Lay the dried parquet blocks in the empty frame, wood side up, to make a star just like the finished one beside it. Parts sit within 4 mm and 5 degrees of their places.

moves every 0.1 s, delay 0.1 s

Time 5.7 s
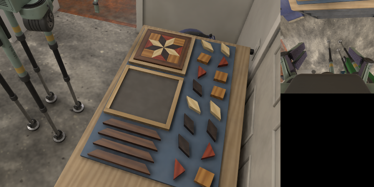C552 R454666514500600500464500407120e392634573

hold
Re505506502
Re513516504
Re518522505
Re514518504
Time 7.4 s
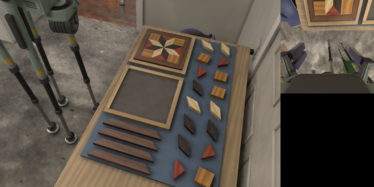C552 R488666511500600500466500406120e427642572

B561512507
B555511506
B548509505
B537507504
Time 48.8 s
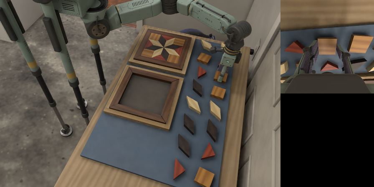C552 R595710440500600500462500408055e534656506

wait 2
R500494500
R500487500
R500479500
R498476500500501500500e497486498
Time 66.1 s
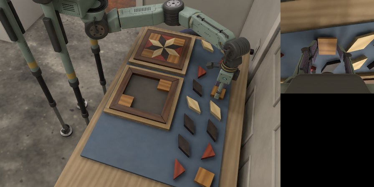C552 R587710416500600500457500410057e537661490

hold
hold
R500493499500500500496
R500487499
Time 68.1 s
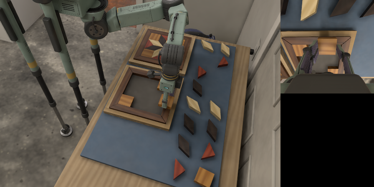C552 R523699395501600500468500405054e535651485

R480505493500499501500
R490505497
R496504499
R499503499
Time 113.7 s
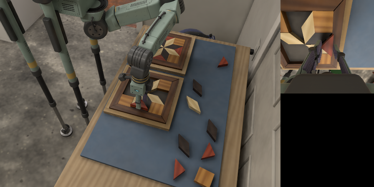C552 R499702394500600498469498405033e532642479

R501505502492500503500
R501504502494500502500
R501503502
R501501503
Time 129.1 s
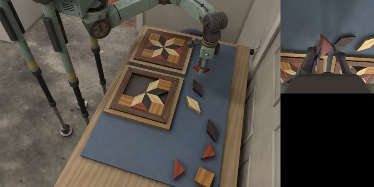C552 R567698437500600500469500405038e529651518

R463500474500538500500e505504489
R463500475500538500500e506505486
R463499474500539501500e506503485
R462500475500539501500
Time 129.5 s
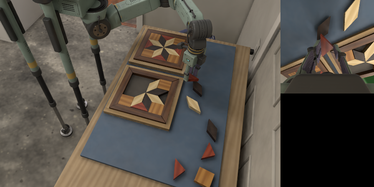C552 R552699427501600500425501434038e531653513

R462500474500538501500
R463500475500537500500
R466501477500536500500e506504477
R467503478500534501500e503495479
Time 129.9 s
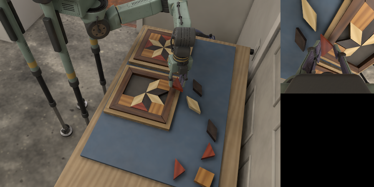C552 R536698416500600500401501484038e534655505

R473504482500527501500e500487484
R481504486500520500500e500491488
R488505492499513500500e501499492
R494505496499507501500e501503497
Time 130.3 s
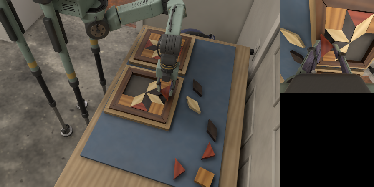C552 R525700408500600501403500525038e535652497

R498504499
R500503500500500500500
R500502500
hold
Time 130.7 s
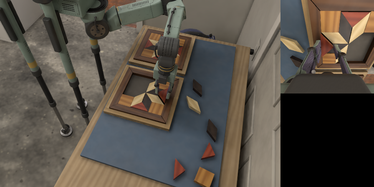C552 R523702407500600500405500531038e535653496

hold
hold
R500501500
R500503500
R500505500
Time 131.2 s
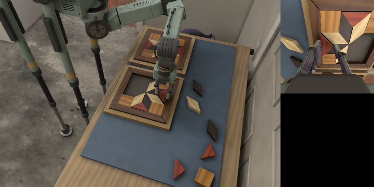C552 R523702407500600500405500531038e535653496

R500506500
R500506500
R500506500
R500505500
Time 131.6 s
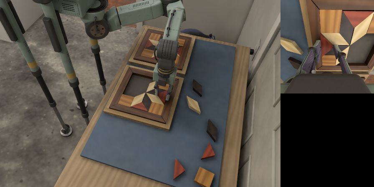C552 R523705407500600500405500531038e535654496

R500504500
R500503500
R500502500
R500502500500500500510
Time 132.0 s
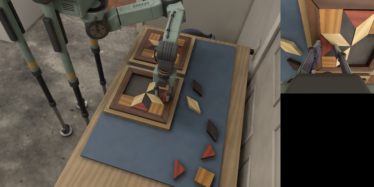C552 R523706407500600500405500531038e535655496

R500501500500500500505
hold
hold
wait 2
R500495500
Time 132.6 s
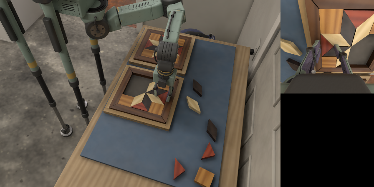C552 R523707407500600500405500531043e535655496

R500490500
R500486500
R500486500
R500489500
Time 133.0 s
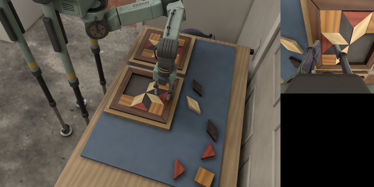C552 R523702407500600500405500531043e535654496

R500495500
hold
hold
hold
B500498500
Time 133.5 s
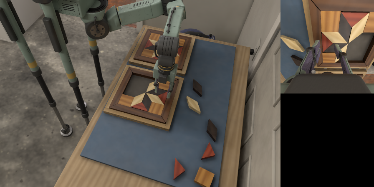C552 R523700407500600500405500531043e535653496

B500494500
B499490500
B499485500
B499481500
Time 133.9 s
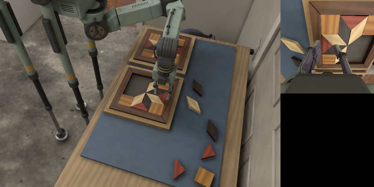C552 R522700405500600500405500531043e534653494

B499477500
B499473500
B498470501
B498467501
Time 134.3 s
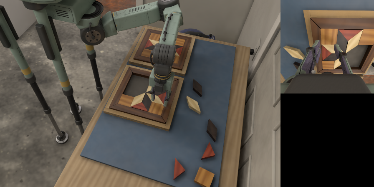C552 R518700395500600500405500531043e531653485

B498465500
B498462500
B498459500
B498458501
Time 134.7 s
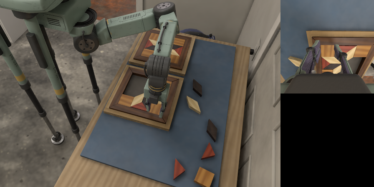C552 R513700381500600500405500530043e526653472

B497456501
B497455501
B497455500
B498455500
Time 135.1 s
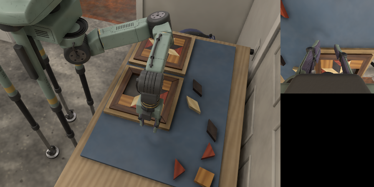C552 R506700364500600500405500530043e519653455

R500500500 B498455500
B498454501
B497456501
B497458500
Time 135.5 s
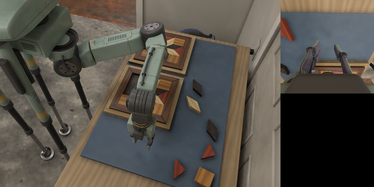C552 R500700346500600500405500530043e512653437

B498459500
B498462500
B498464501
B498466500
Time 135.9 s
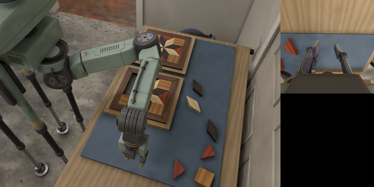C552 R494700331500600500405500530043e506653421

B499470500
B499473500
B499478501
B499481500
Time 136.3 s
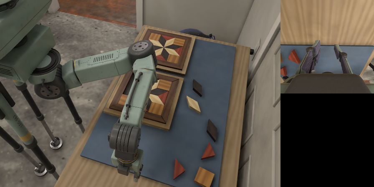C552 R489700319500600500405500530043e501653409

B499485500
B499490500
B499494500
hold
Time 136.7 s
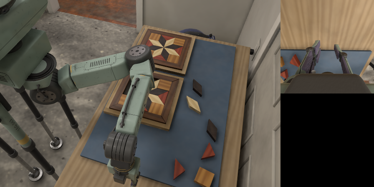C552 R487700314500600500405500530043e499653403

hold
hold
R502499500500499500520
R506499500500496500500
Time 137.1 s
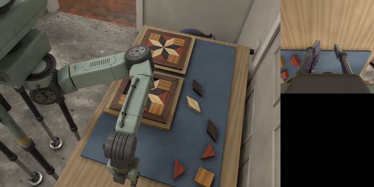C552 R487700314500600500405500530043e499653402

R516499502500491500500
R527500503500485500500
R540500504500477500500
R549500504500471500500e499497503
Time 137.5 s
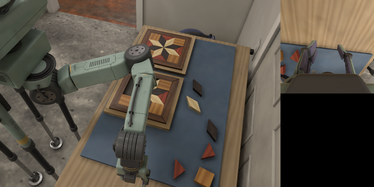C552 R495700315500600500401500514063e498653404

R556500505500468500500e499496501
R560500505500466499500e499496499
R559501505500466499500e500497494
R560500505500466499500e501498489
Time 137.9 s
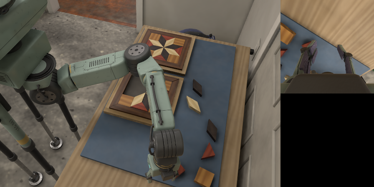C552 R519700317499600500405499468063e498652404

R560501505500466499500e502499484
R557503504500467499500e502501481
R552505504500470499500e502503480
R544508503500475499500e502505479
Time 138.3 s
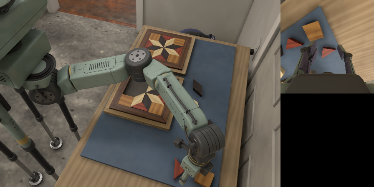C552 R543701319499600500432499427063e499652397

R532509502500482499500
R521509501500488499500
R509506500500494498500
R503504500
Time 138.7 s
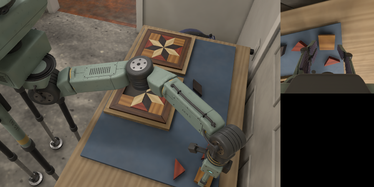C552 R555704320499600500451499413063e500654390

R501502500
R501501500500500500500
hold
hold
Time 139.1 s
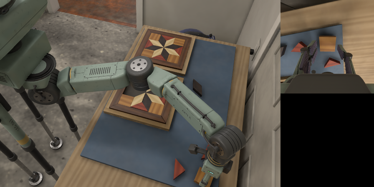C552 R556705320500600500452500412063e500655390

R499504499
R499508499
R500511500
R500510500
